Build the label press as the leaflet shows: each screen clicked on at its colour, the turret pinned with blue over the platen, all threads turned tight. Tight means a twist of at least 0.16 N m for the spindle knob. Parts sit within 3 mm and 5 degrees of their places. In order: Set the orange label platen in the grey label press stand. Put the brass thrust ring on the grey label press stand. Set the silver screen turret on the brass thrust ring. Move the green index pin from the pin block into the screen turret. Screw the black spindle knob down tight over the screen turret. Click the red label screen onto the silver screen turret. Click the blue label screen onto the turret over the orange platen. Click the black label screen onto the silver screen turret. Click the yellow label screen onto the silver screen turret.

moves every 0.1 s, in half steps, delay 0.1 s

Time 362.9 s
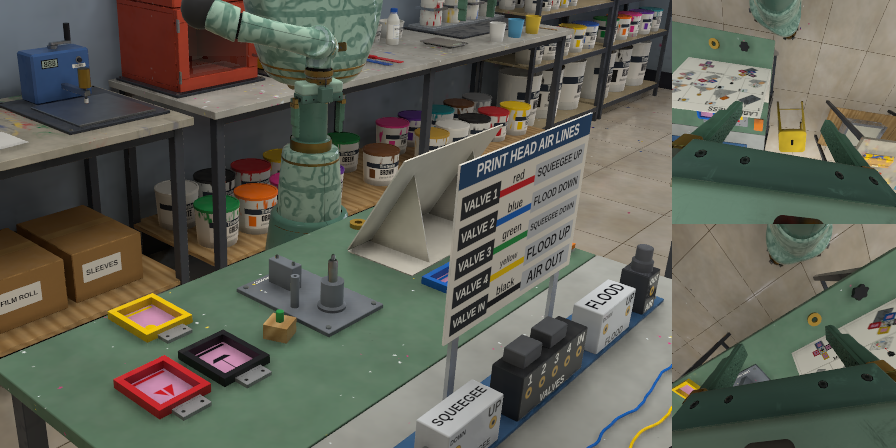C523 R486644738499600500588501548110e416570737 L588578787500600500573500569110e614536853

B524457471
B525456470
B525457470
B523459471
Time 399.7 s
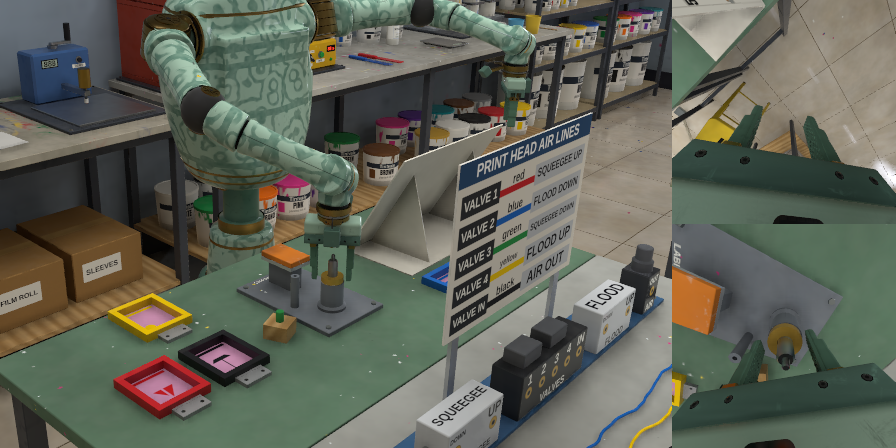C523 R498683624499600500600501493058e433602643 L620649796500600500504500600059e558579831

R499420502
R498436499500500500500
R498456499
R499478502
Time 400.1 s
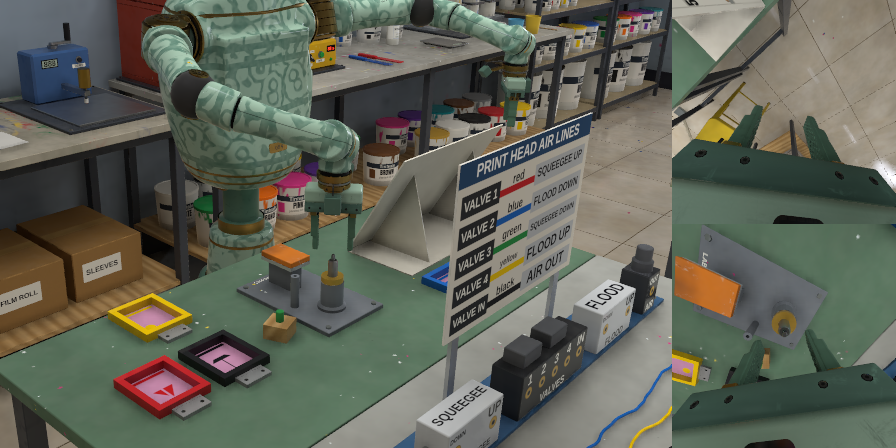C523 R498667624500600499600500493058e430594640 L620649796500600500504500600059e558579831

R499494502
hold
hold
hold
B502499494
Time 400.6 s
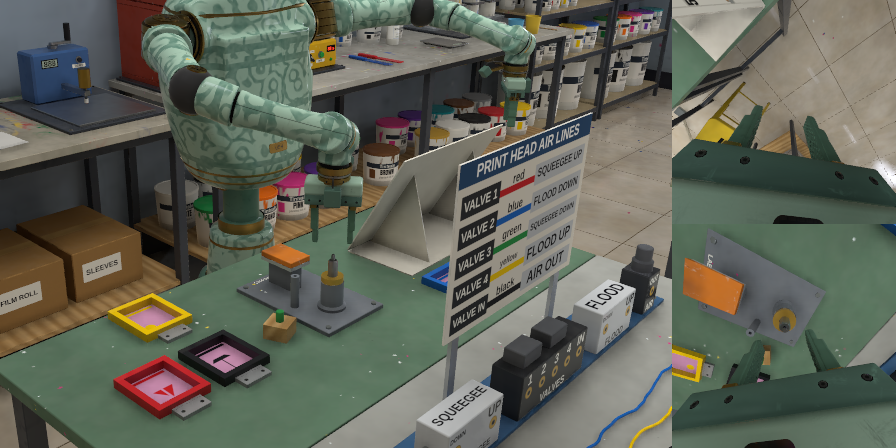C523 R498664624500600500600500493058e429593639 L620649796500600500504500600059e558579831

B507497482
B511495469
B515492458
B519490448
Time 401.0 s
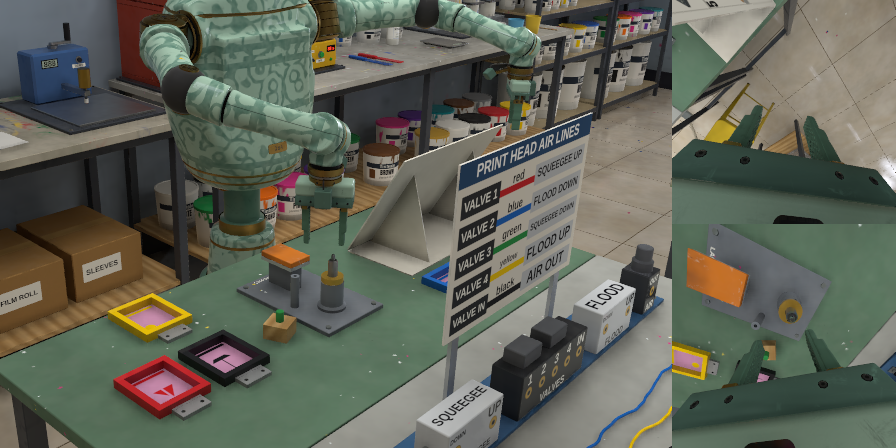C523 R492664619500600499599500488058e424593637 L622649785500600499509501600059e562579822

B522489441
B523489437
B524488434
B524487433
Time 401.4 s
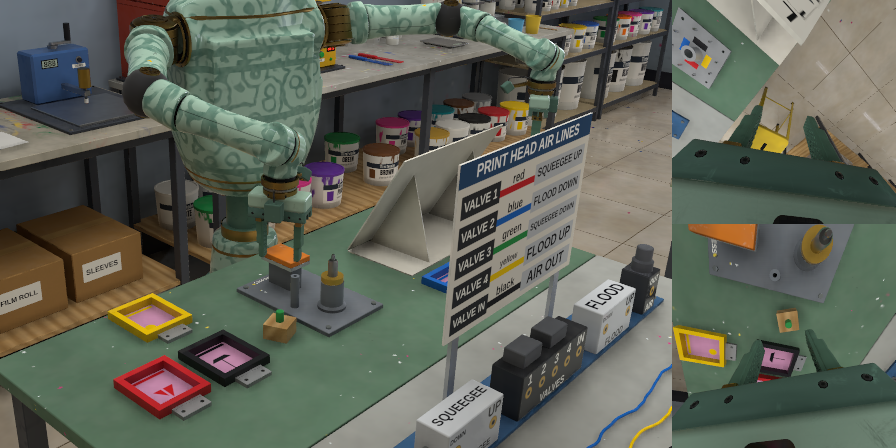C523 R469664601500600500596500471058e406593632 L626649743500600500526500596059e574579790

B523487435
B521489442
B518491449
B515493458
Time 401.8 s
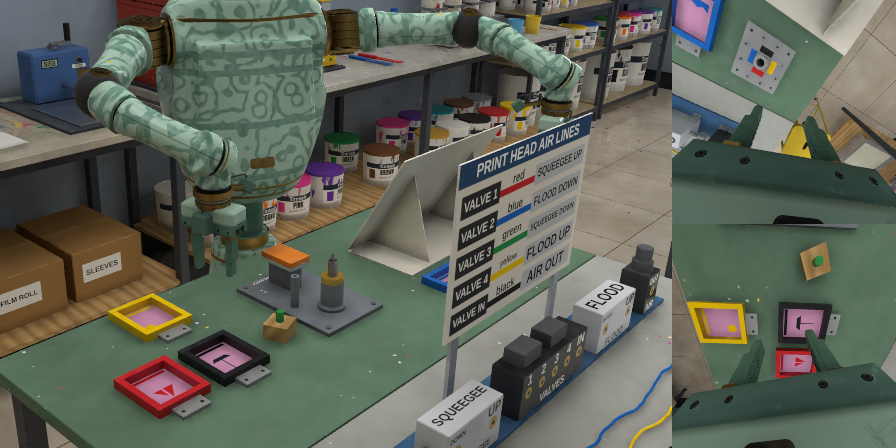C523 R441665587500600500588500453058e385593630 L622649695500600500544500590059e580579753

R501496504 B511495469
B507497481
hold
hold
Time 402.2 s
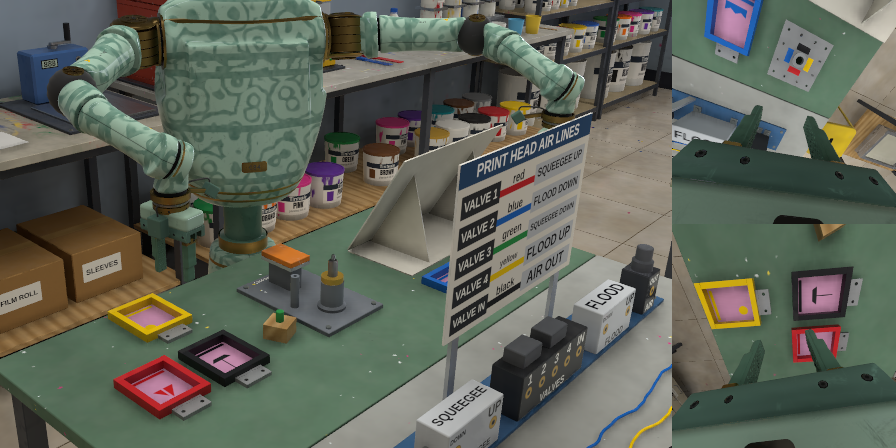C523 R425664583500600500583500445058e374593630 L617649672500600500553500585059e580579733

hold
hold
hold
hold
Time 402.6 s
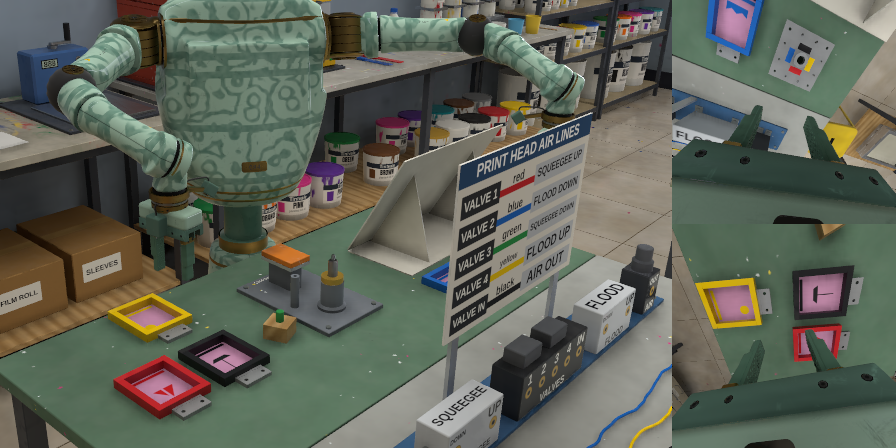C523 R426664583499600500583500444058e374593630 L617649673500600500553500585059e580579733

hold
hold
R496522520500510500493 L488520519500496500500
R492546535500518500485 L474546535500490500500
